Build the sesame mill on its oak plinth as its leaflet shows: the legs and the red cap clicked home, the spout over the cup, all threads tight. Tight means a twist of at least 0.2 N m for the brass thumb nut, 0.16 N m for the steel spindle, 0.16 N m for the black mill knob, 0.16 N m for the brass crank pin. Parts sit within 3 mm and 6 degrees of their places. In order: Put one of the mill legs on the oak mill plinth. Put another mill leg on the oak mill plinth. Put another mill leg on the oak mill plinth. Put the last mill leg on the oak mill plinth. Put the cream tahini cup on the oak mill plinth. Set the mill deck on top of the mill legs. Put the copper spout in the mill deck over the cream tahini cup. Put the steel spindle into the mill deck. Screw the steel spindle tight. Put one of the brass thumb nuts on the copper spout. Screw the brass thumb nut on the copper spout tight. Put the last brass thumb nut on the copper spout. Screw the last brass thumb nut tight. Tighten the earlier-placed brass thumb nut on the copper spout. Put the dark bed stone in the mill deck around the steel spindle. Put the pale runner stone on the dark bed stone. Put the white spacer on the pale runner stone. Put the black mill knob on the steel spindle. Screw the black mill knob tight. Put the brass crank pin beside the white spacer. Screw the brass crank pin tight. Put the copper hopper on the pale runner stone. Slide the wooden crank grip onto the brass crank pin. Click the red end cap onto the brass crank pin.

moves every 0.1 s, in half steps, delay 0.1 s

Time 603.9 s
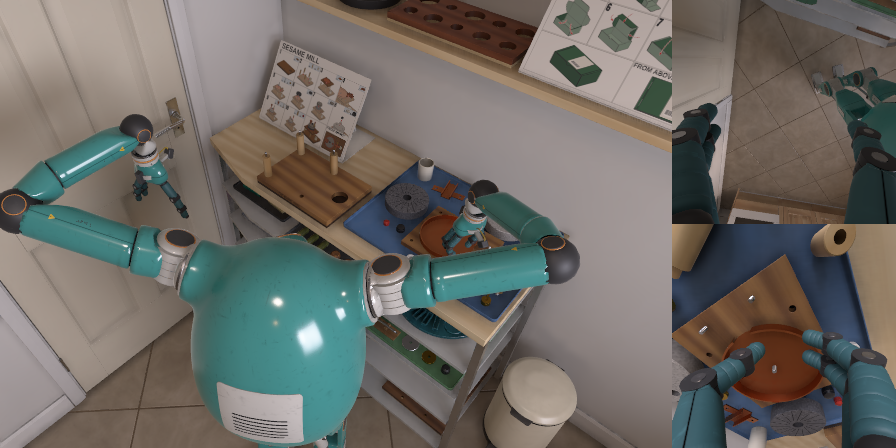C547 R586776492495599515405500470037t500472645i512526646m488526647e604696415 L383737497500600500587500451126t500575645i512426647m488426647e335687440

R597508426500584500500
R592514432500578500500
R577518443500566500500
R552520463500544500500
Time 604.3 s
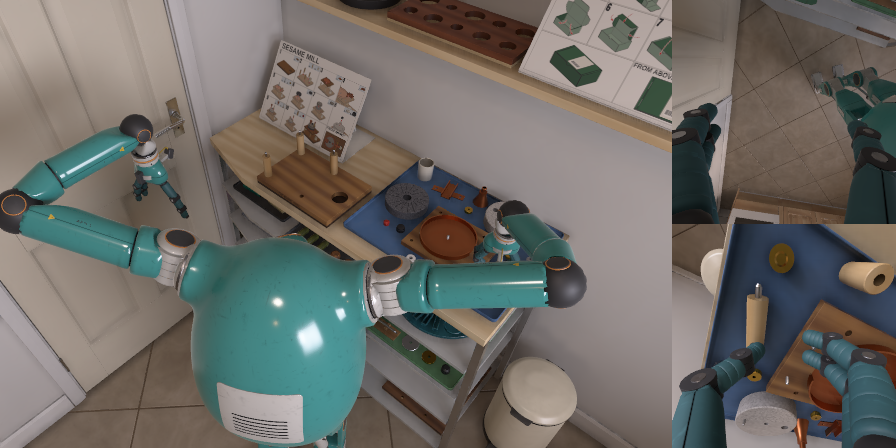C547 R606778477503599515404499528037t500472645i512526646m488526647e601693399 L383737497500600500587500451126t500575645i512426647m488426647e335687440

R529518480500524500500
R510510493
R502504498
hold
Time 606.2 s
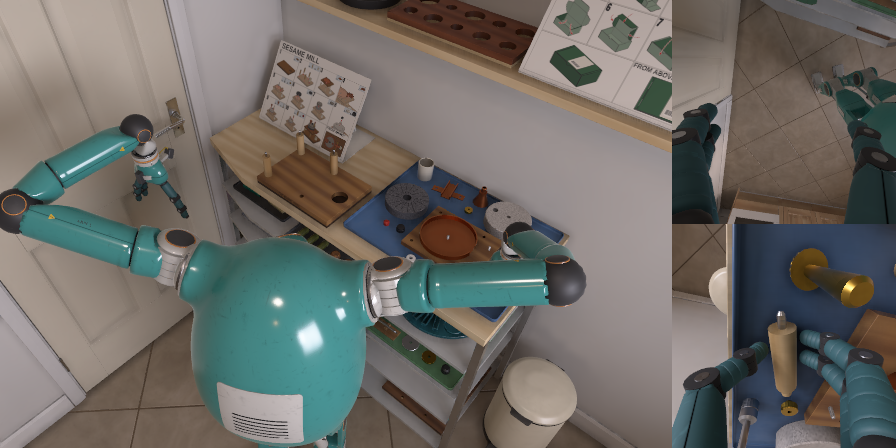C547 R611791473506599514410499544030t500476645i512523646m488523647e602694401 L383737497500600500587500451126t500575645i512426647m488426647e335687440

Rt500505500i500495500m500495500
Rm500495500
Rt500499500i500495500m500498500
Rt500505498i500496499m500495498
Rt500517493i500488496m500487495
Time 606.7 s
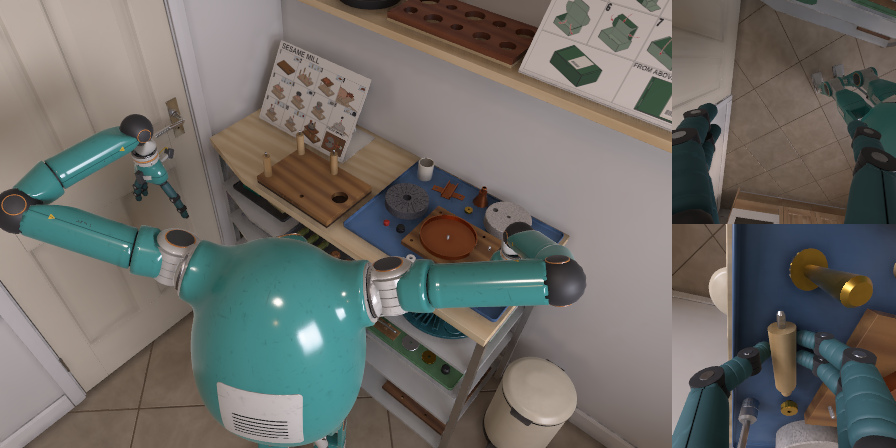C547 R611791473506599514410499544023t500478646i512518647m488519647e602694401 L383737497500600500587500451126t500575645i512426647m488426647e335687440

Rt500528487i500482492m500480491
R500492500t500529486i500479491m500478491
R500478500
R488462507500490500500m500477490e497500484
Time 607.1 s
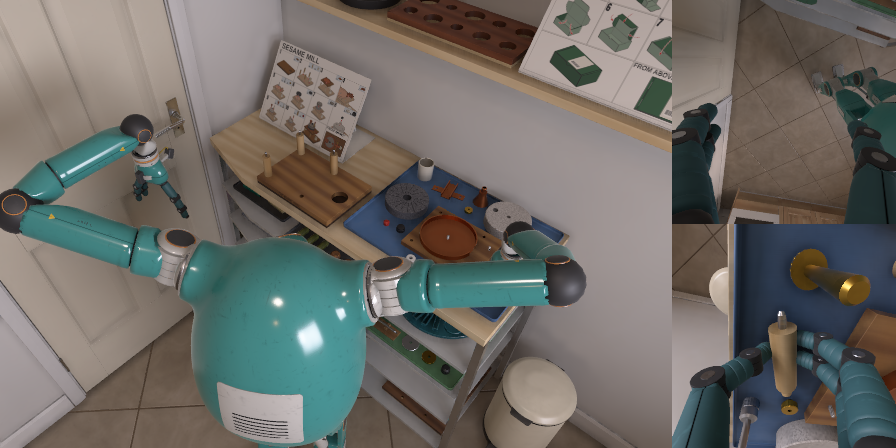C547 R611790473506599514410499544019t500482645i512518646m488518646e602694401 L383737497500600500587500451126t500575645i512426647m488426647e335687440

R469448518500474500500
R446444533500456500500
R421454547498434500500
R402466560498420500500
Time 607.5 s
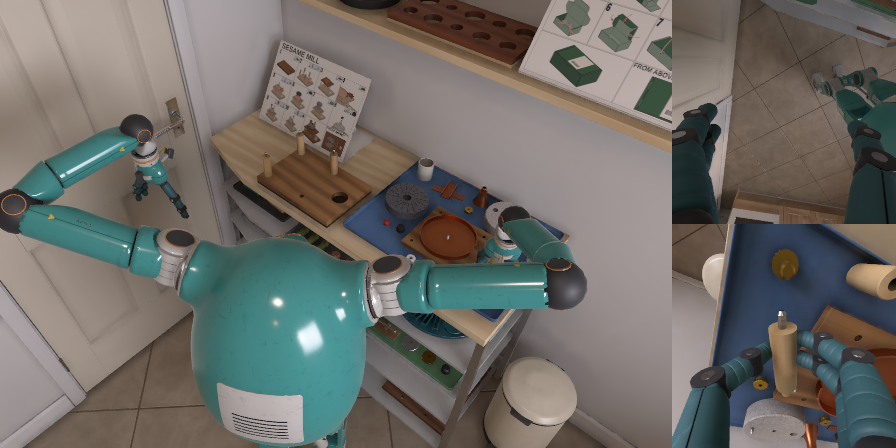C547 R603779478502599515402499521019t500482645i512518646m488518646e601693399 L383737497500600500587500451126t500575645i512426647m488426647e335687440

R394476565500414500500
R390482565500412500500
R390484567498412498500
R388484569494414496500
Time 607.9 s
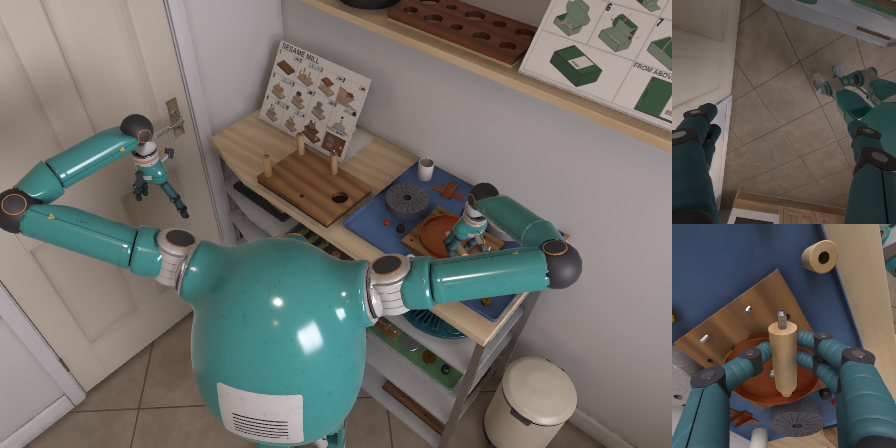C547 R580774491494599513409500458019t500482645i512518646m488518646e604695412 L383737497500600500587500451126t500575645i512426647m488426647e335687440

R388486569489416491500e487512639
R386486569487418485500e468506654
R386484567486420477500e446502662
R384486566488422471500i500478490e424502661
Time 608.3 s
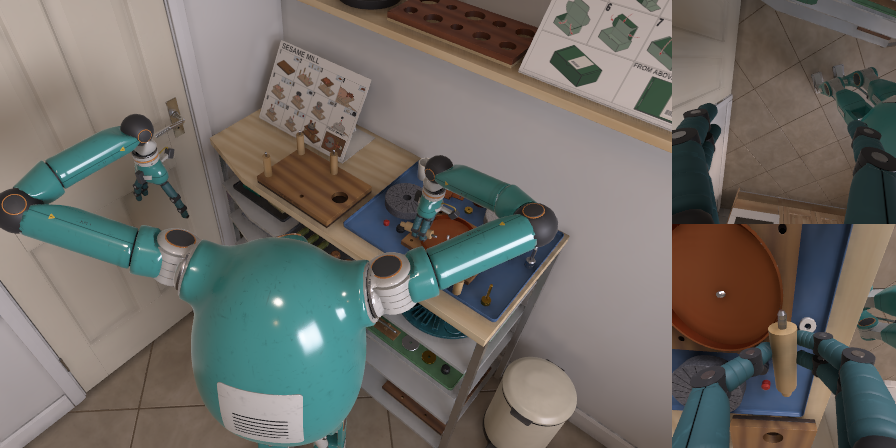C547 R556771506498600501451500413019t500482645i512518646m488518646e601698441 L383737497500600500587500451126t500575645i512426647m488426647e335687440

R384486568492424464500e401496653
R384486566497426460500e383492640
R382488564501428456500e368488623
R384490562507430455500
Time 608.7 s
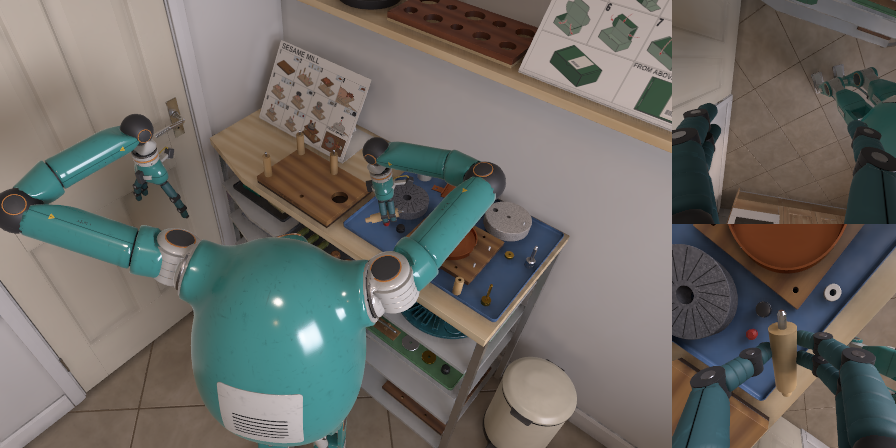C547 R532768520525597502506501400019t500482645i512517646m488518646e581697473 L383737497500600500587500451126t500575645i512426647m488426647e335687440

R388486559515432455500
R393490555519438457500
R399492553525444458500
R403492550530448460500
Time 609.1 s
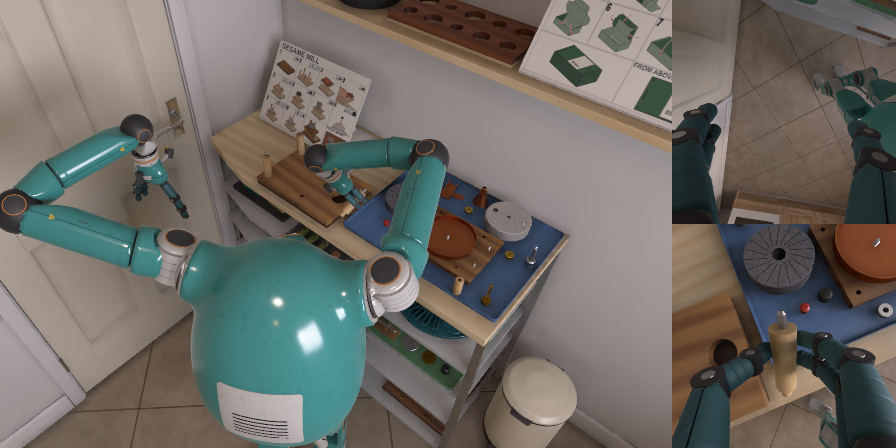C547 R509765534549582530552500415019t500482645i512517646m488518646e552695491 L383737497500600500587500451126t500575645i512426647m488426647e335687440

R409492548532452464500
R413494546534456468500
R417494545536458472500
R419498545540462473500
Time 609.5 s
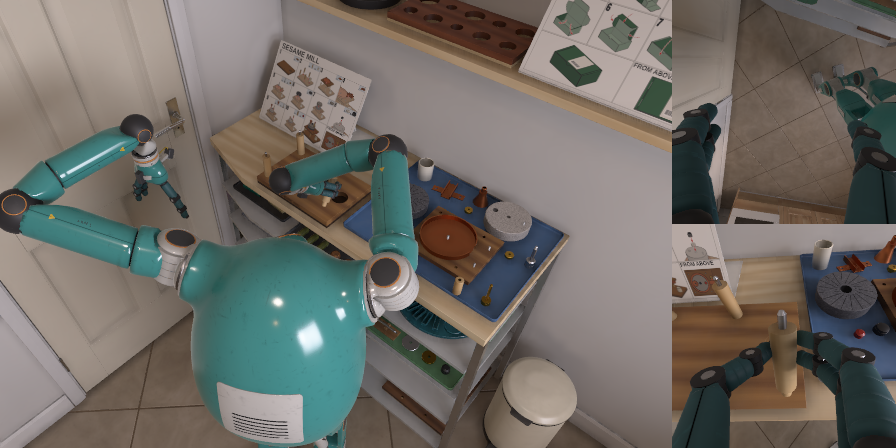C547 R490763545551557564578500438019t500482645i512517646m488518646e528695496 L383737497500600500587500451126t500575645i512426647m488426647e335687440

R419502545543466475500
R425512543541472479500
R436524538535478484500
R458534527525484488500
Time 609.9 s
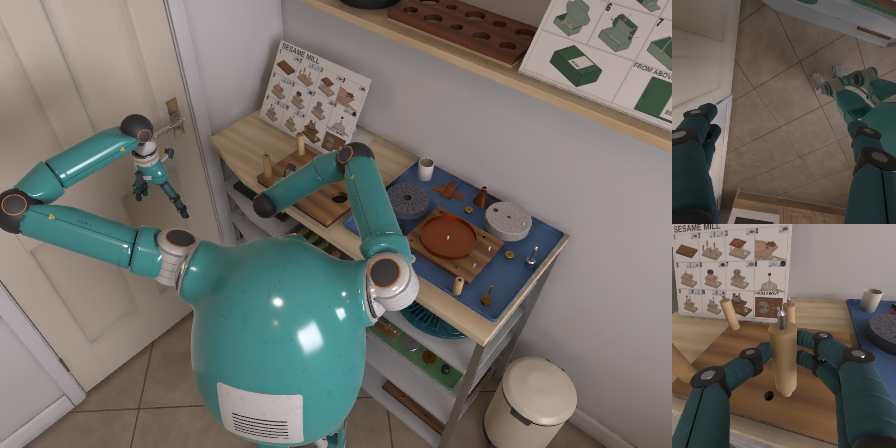C547 R473763555541525588590500457019t500482645i512517646m488518646e509700495 L383737497500600500587500451126t500575645i512426647m488426647e335687440

R479534513514492495500
R494524504506496500500
hold
hold
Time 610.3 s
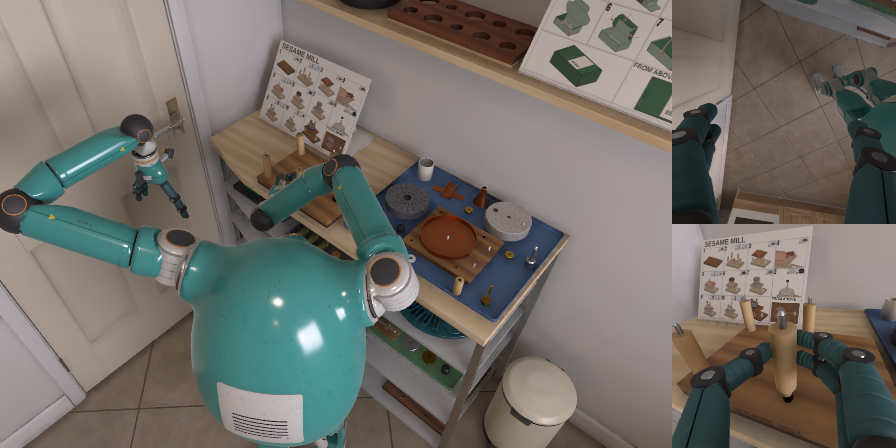C547 R468768558537515592593500463019t500482645i512517646m488518646e501709494 L383737497500600500587500451126t500575645i512426647m488426647e335687440

hold
hold
hold
R502502502
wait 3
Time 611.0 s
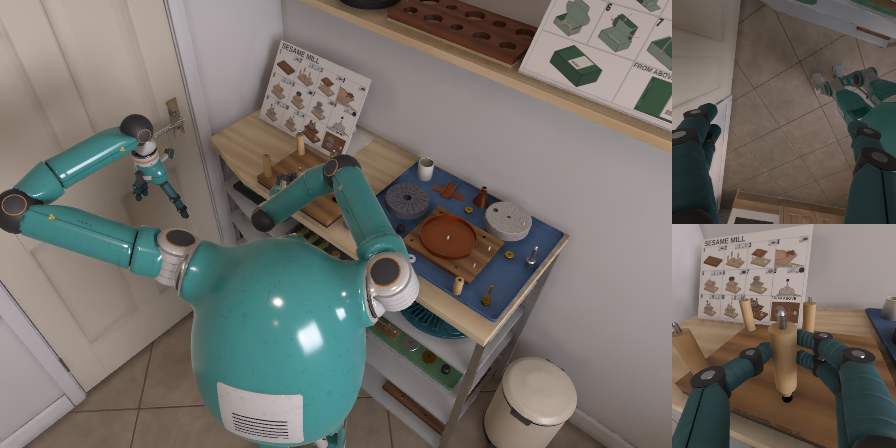C547 R469769558536515592593500463019t500482645i512517646m488518646e501709494 L383737497500600500587500451126t500575645i512426647m488426647e335687440

R500502500
R500504500
R500508500500500498500
R500510500
R500510500
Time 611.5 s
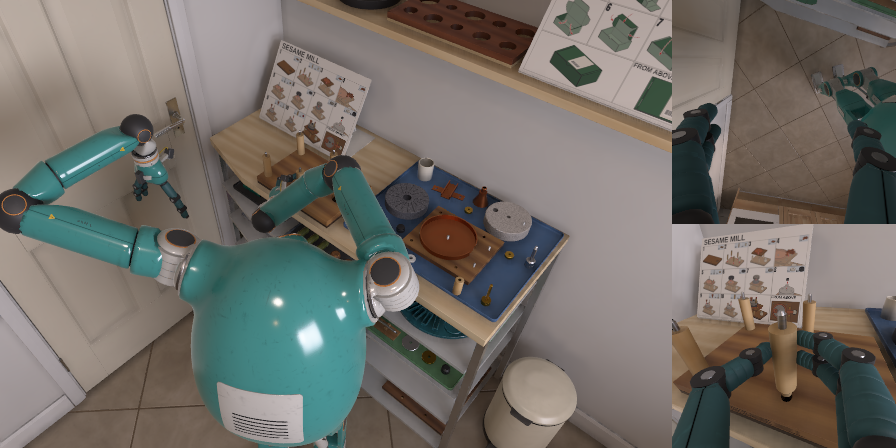C547 R469770558537515592593500463019t500482645i512517646m488518646e501710494 L383737497500600500587500451126t500575645i512426647m488426647e335687440

R500510500
R500512498
R500512498
R500500500
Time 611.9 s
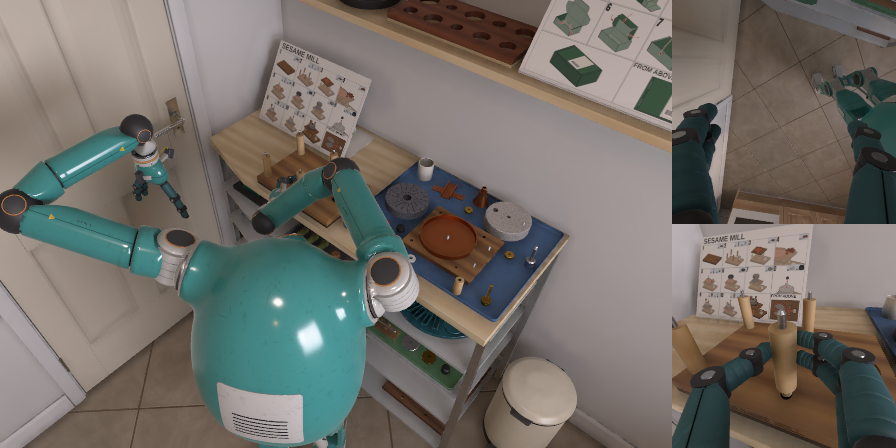C547 R469771558537514592593500463019t500482645i512517646m488518646e501711494 L383737497500600500587500451126t500575645i512426647m488426647e335687440

hold
hold
hold
hold
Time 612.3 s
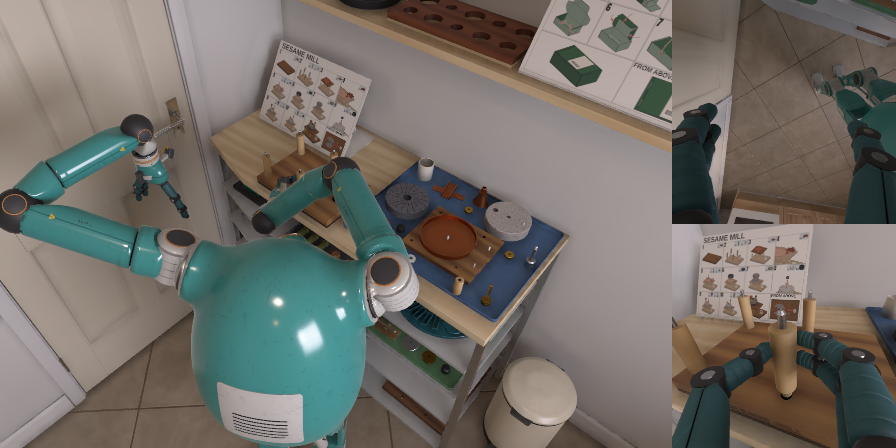C547 R469771558537515592593500463019t500482645i512517646m488518646e501711495 L383737497500600500587500451126t500575645i512426647m488426647e335687440

hold
R500500500
R500498500
hold
R500502500
R500506500
R500510500
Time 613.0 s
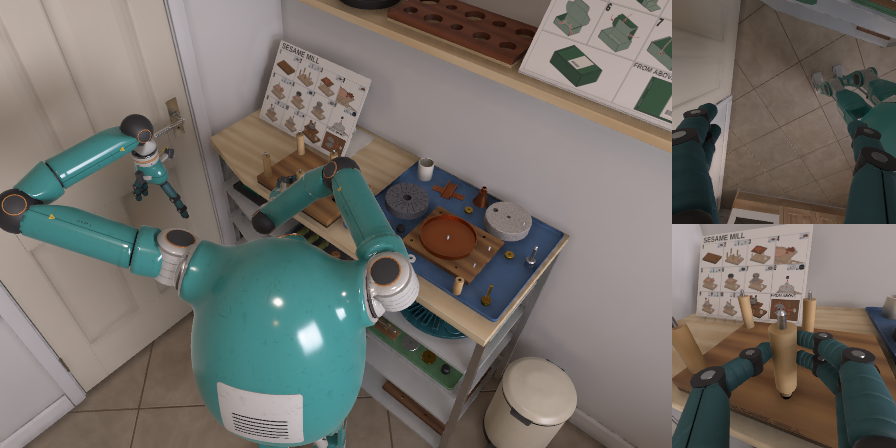C547 R469771558537515592593500463019t500482645i512517646m488518646e501711494 L383737497500600500587500451126t500575645i512426647m488426647e335687440

R500512500
R500512500
R500510500
R500510500
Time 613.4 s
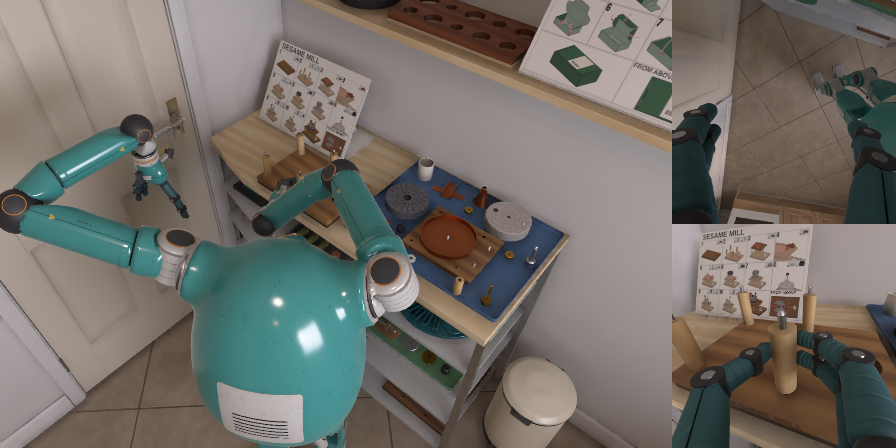C547 R469773558537515592593500463019t500482645i512517646m488518646e500713494 L383737497500600500587500451126t500575645i512426647m488426647e335687440

R500510502
R500510502
R500508500
hold
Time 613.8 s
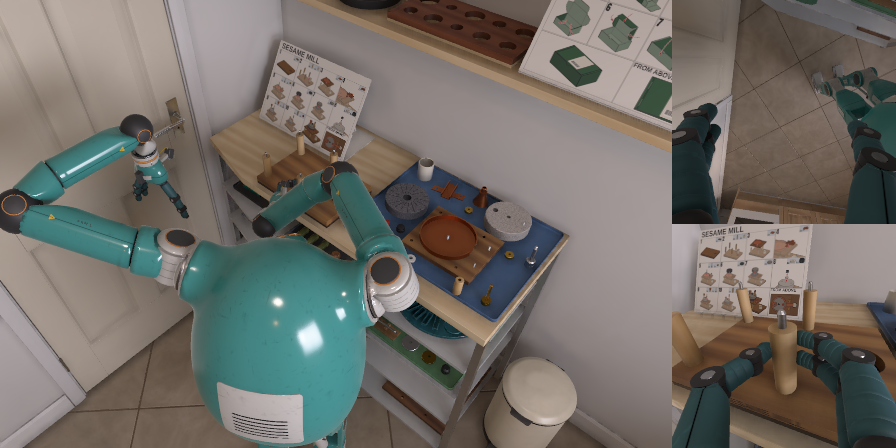C547 R469775558537515592593500463019t500482645i512517646m488517646e500714494 L383737497500600500587500451126t500575645i512426647m488426647e335687440

R500500500500500500500
hold
hold
hold
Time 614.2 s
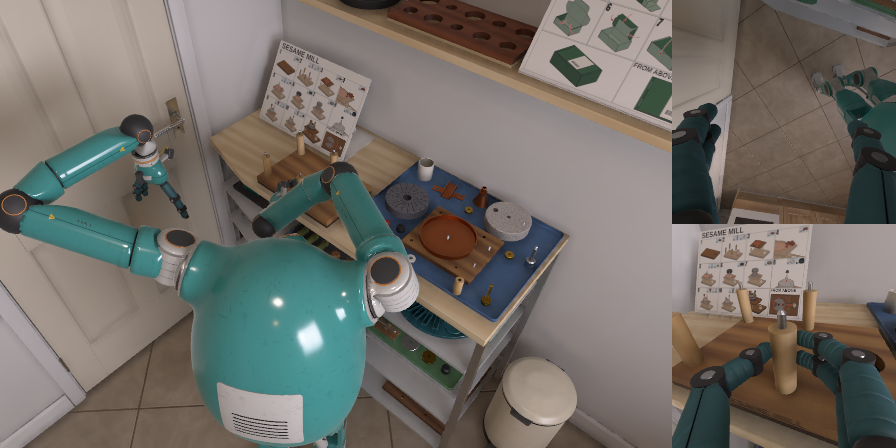C547 R469775558537515592593500463019t500482645i512517646m488517646e500714494 L383737497500600500587500451126t500575645i512426647m488426647e335687440

hold
hold
Ri500477490m500478491
R500506500
R500512500
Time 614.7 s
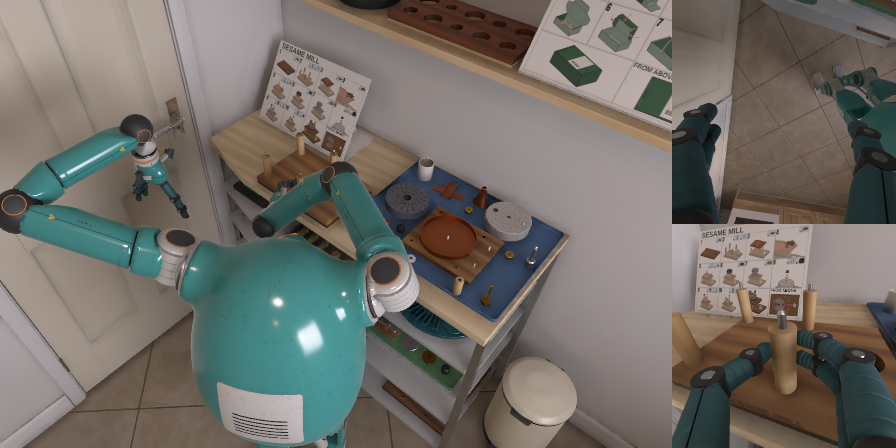C547 R469775558537515592593500463019t500482645i512517646m488517646e500714494 L383737497500600500587500451126t500575645i512426647m488426647e335687440

R500516500
R500518500
R500520500
R502520500496500500500
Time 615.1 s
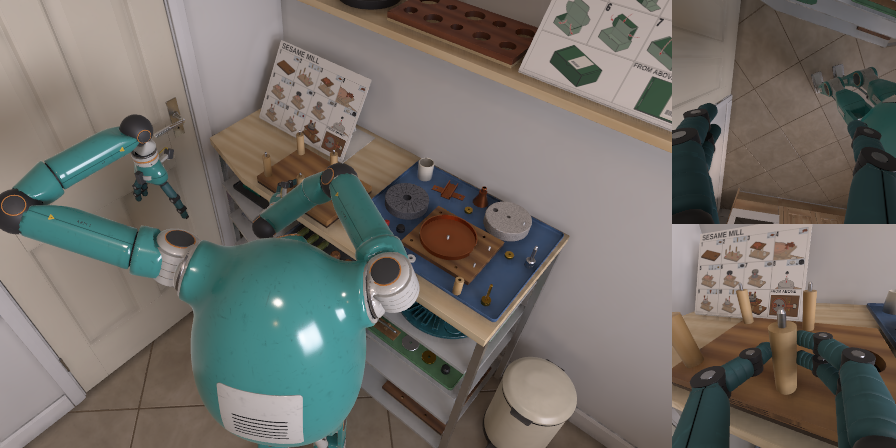C547 R468775558537513592593500463019t500482645i512517646m488518646e499715494 L383737497500600500587500451126t500575645i512426647m488426647e335687440

Ri500479491
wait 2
Rt500516494i500488496m500487496
R502516500t500502500i500499500m500499500
R502512500t500499500i500501500m500501500
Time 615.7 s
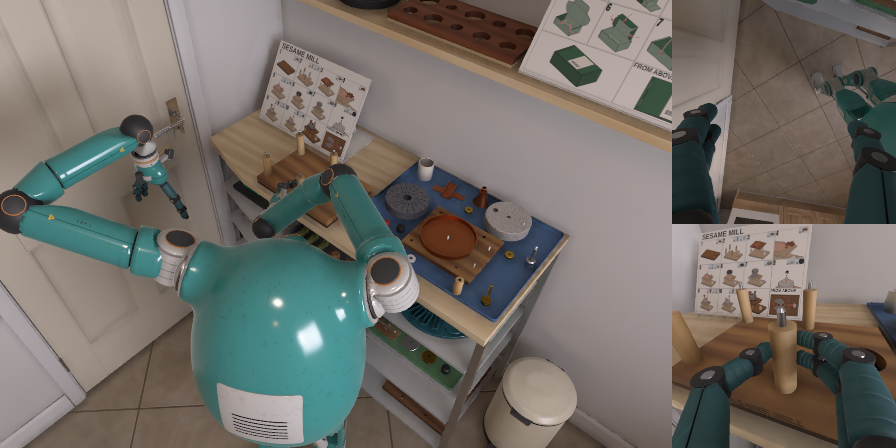C547 R468776558537514592593500463019t500481645i512518646m488518646e499716494 L383737497500600500587500451126t500575645i512426647m488426647e335687440

R502500502t500498500i500503500m500503500
R502484502t500497499i500503499m500503499
R500468500t500493500i500508500m500508500
R500448498t500483500i500515500m500515500
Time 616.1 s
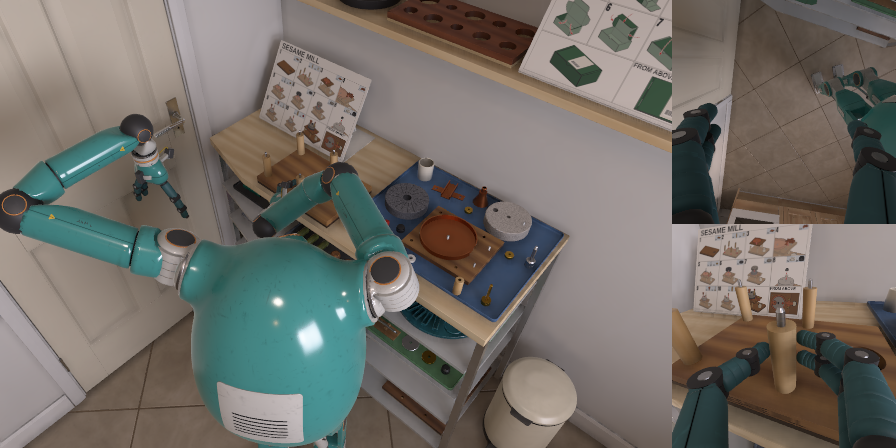C547 R469775558537515592593500463026t500478645i512521646m488521646e500715495 L383737497500600500587500451126t500575645i512426647m488426647e335687440

R500430500t500481500i500518500m500518500
R504418502498500502500t500486500i500514500m500514500
R508420499494502502500
R522440499484506507500
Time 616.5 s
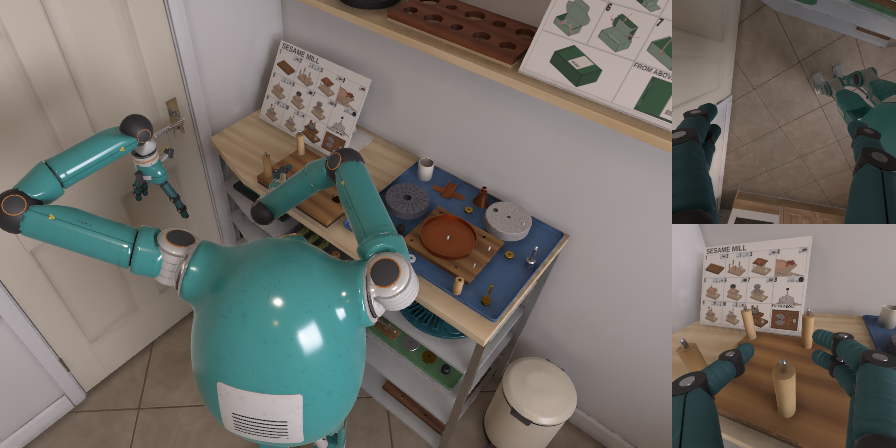C547 R469760558537516592593500463061t500460645i512537646m488538646e503704494 L383737497500600500587500451126t500575645i512426647m488426647e335687440

R538462498473508512500
R554484495461512517500
R564498494455516521500
R570508494453518525500
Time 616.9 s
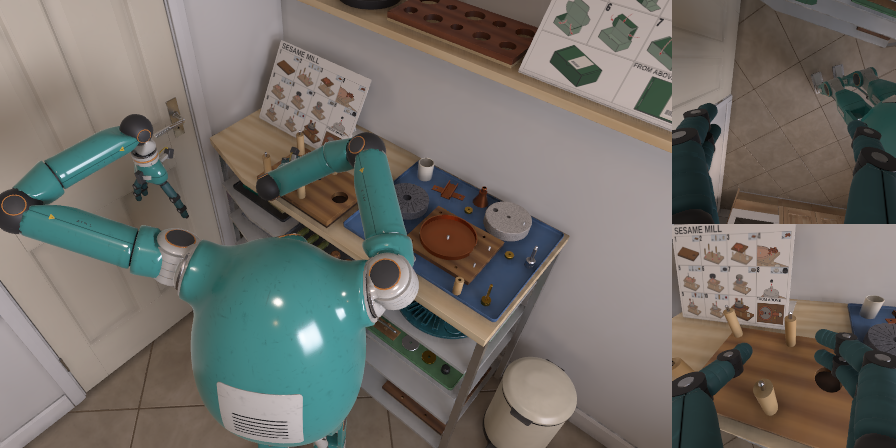C547 R478753557541540582590500456063t500459645i512539646m488539646e515692494 L383737497500600500587500451126t500575645i512426647m488426647e335687440

R572510493456520527500 L500500500
R572510495458524527500
R574510495458526529500
R580510495458528531500
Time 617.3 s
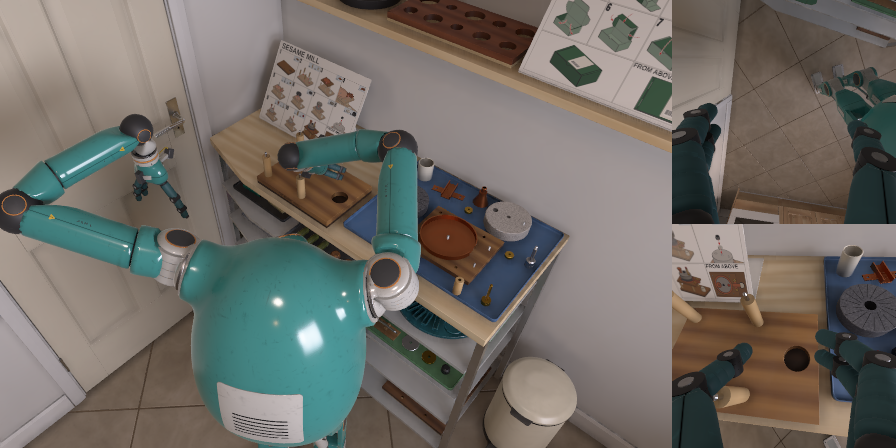C547 R493756555541571558581501442063t500459645i512539646m488539646e533690494 L383737497500600500587500451126t500575645i512426647m488426647e335687440

R586512493460532535500
R592514492464536536500
R600516492466538538500
R608518491470542540500
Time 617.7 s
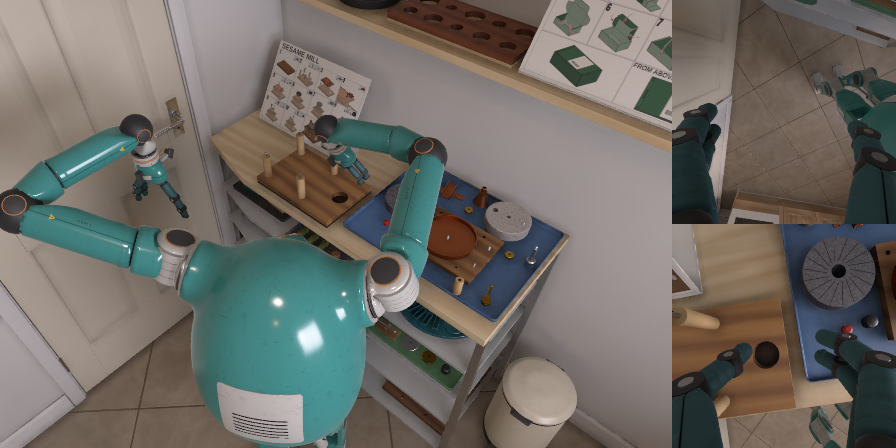C547 R512759552529592526565501424063t500459645i512539646m488539646e551694491 L383737497500600500587500451126t500575645i512426647m488426647e335687440

R612518489474546538500
R614520489480550533500
R615520487488552529500e572518459
R615520487493554518500
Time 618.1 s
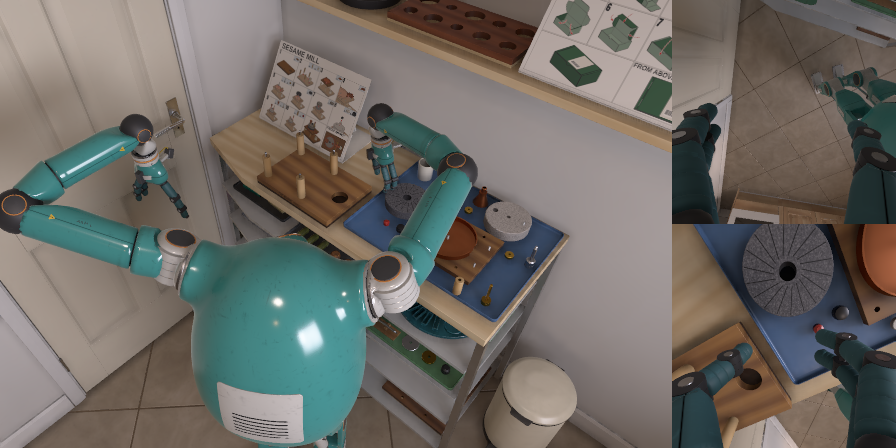C547 R535763549507600503534500406063t500459645i512539646m488539646e568700485 L383737497500600500587500451126t500575645i512426647m488426647e335687440

R615520485497554510500
R609522485498554504500
R601518488500552500500
R575514489500540498500
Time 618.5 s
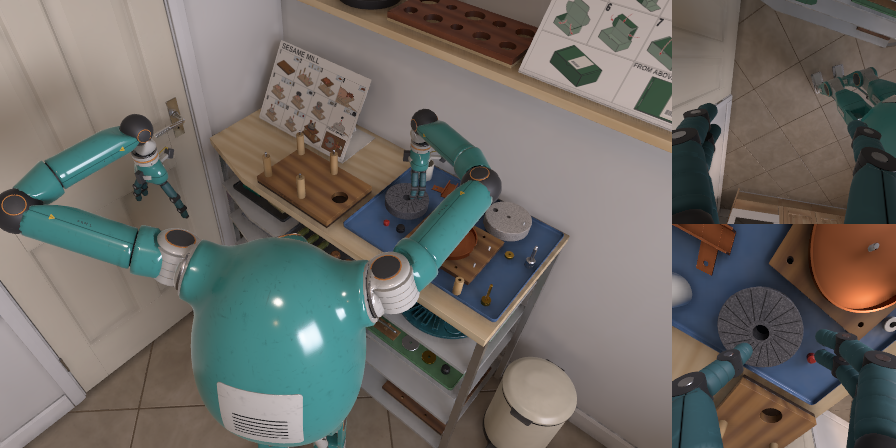C547 R559767546500600500494500400063t500459645i512539646m488539646e581703476 L383737497500600500587500451126t500575645i512426647m488426647e335687440

R550510493500526498500
R524504496500512500500
hold
R500500500
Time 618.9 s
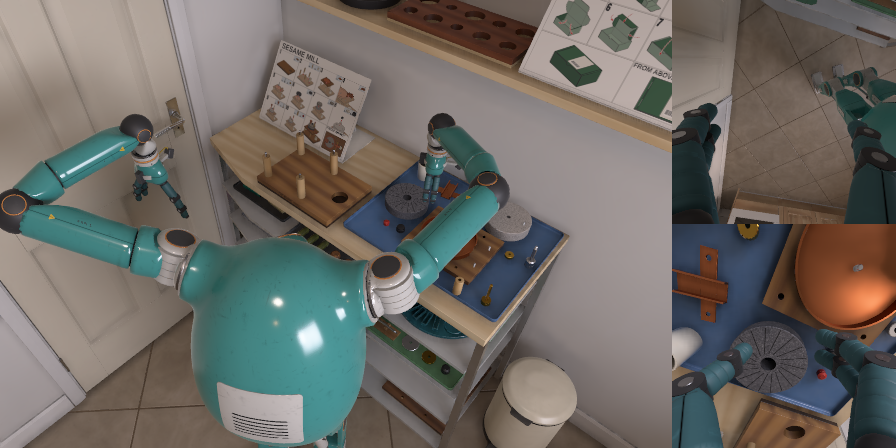C547 R568769545500600500477500403063t500459645i512539646m488539646e585704472 L383737497500600500587500451126t500575645i512426647m488426647e335687440

hold
hold
hold
R498500500
hold
R498500500
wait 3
B504502502
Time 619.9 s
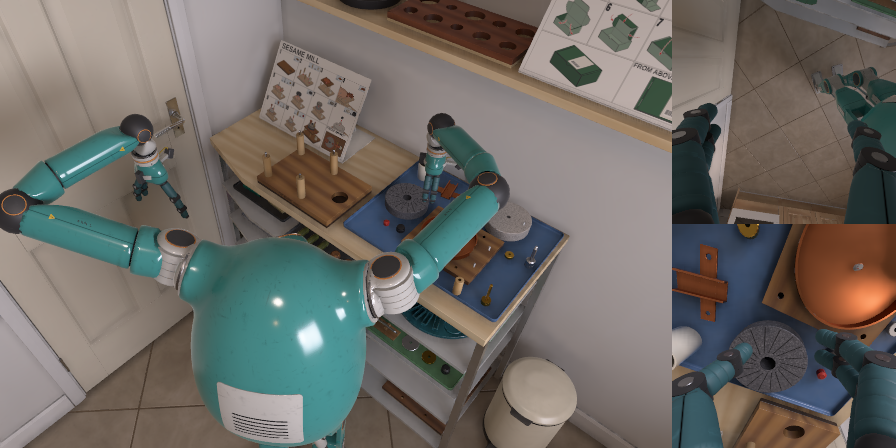C547 R568769545500600500478500402063t500459645i512539646m488539646e585704472 L383737497500600500587500451126t500575645i512426647m488426647e335687440

B514507509
B528513519
B541519527
B548523531
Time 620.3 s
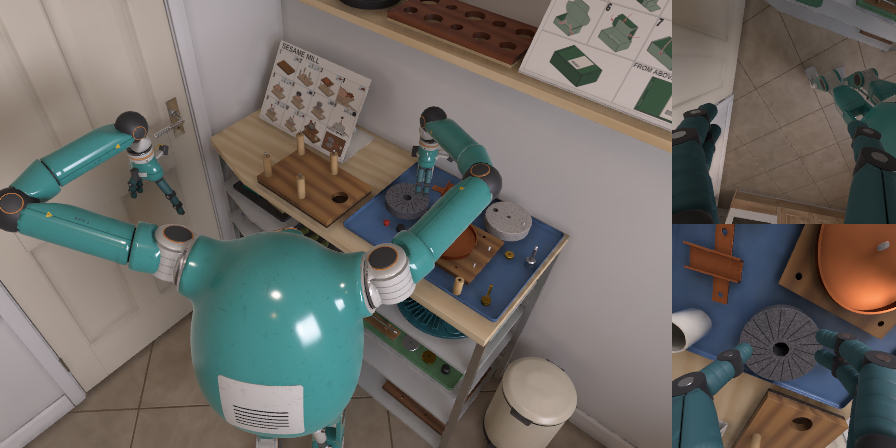C547 R561768556500600501482501402063t500459645i512539646m488539646e582704481 L378736501500600501589500455126t500575645i512426647m488426647e333687442

B549524531
B543521528
B532516521
B518509512
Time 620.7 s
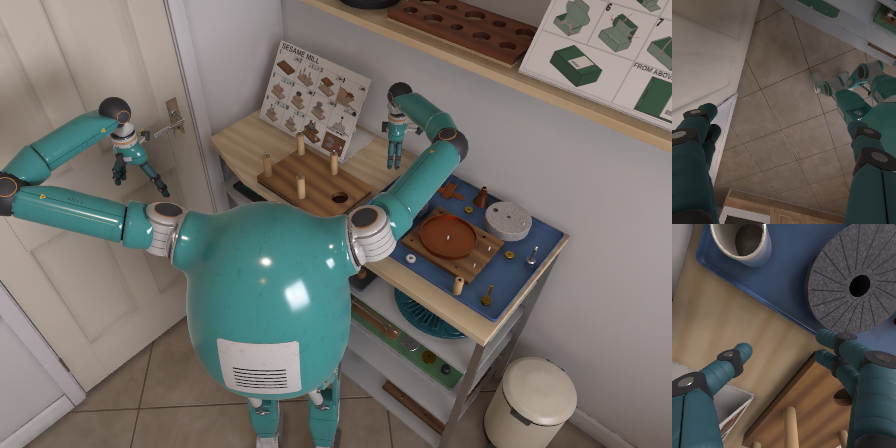C547 R541769586500600500490500400063t500459645i512539646m488539646e569704513 L364737516500600500593500463126t500575645i512426647m488426647e325687452

hold
hold
hold
hold
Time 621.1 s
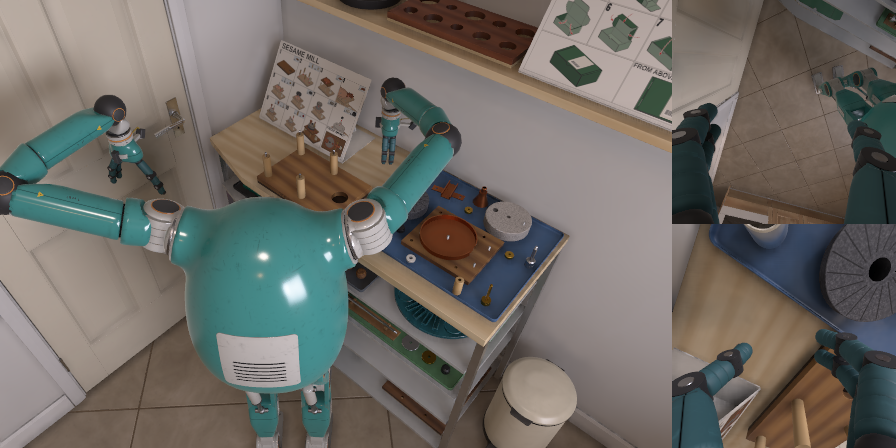C547 R539769589500600500491500400063t500459645i512539646m488539646e565704520 L362737516500600500593500464126t500575645i512426647m488426647e322687454

hold
hold
hold
hold
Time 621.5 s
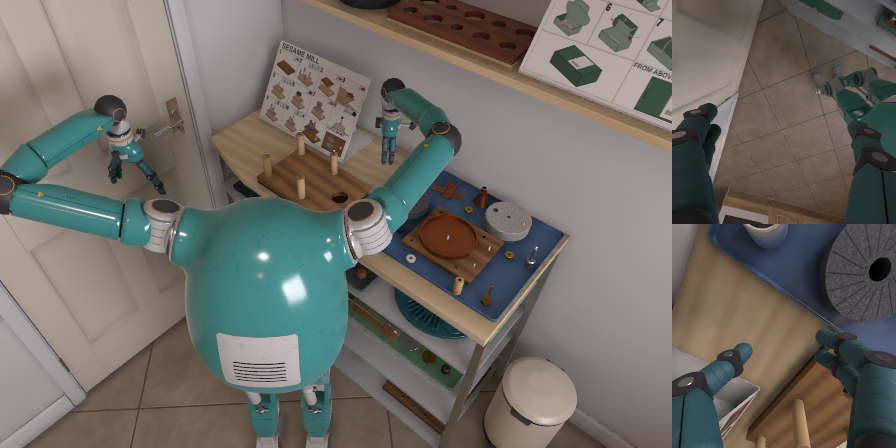C547 R539769589500600500492500400063t500459645i512539646m488539646e566704519 L362737517500600500593500464126t500575645i512426647m488426647e322687453

hold
hold
R514500501500508500500
R532498500500518500500
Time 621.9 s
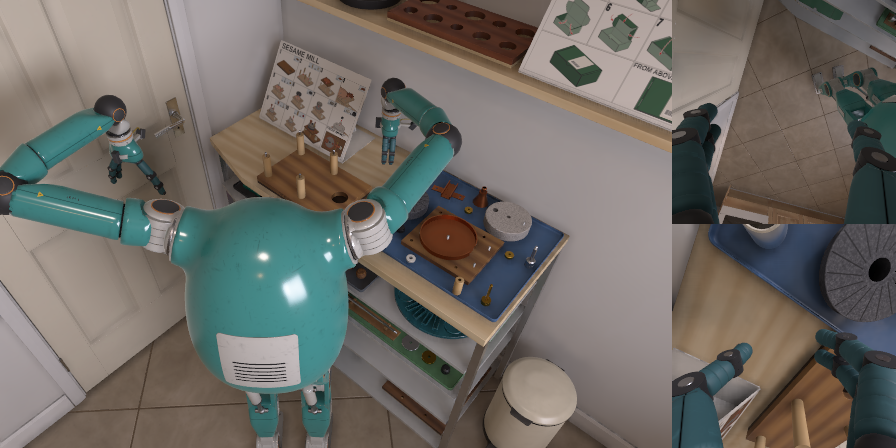C547 R539769589500600500491500400063t500459645i512539646m488539646e565704519 L362737517500600500593500464126t500575645i512426647m488426647e322687453

R558498500500530500500
R578498503500542500500
R592500504500550500500
R596504502500552500500
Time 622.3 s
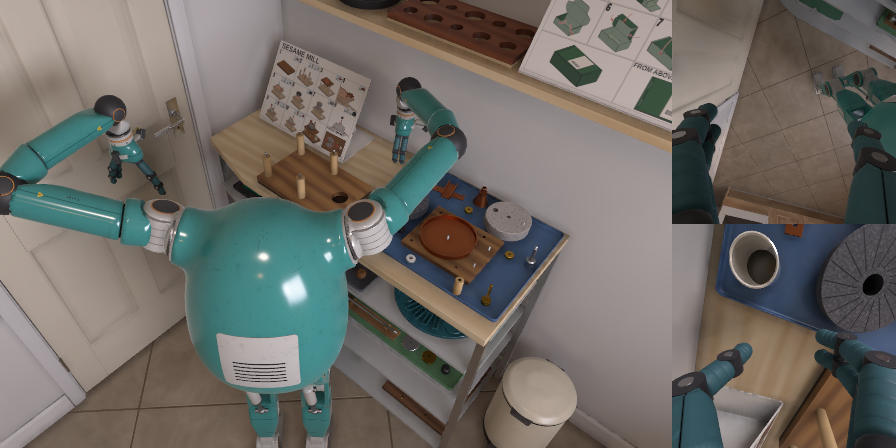C547 R553768590500600500466500406063t500459645i512539646m488539646e568704517 L362737516500600500593500464126t500575645i512426647m488426647e322687453

R590510502500550500500
R576514503500542498500
R550518501500528498500
R526516500500514498500
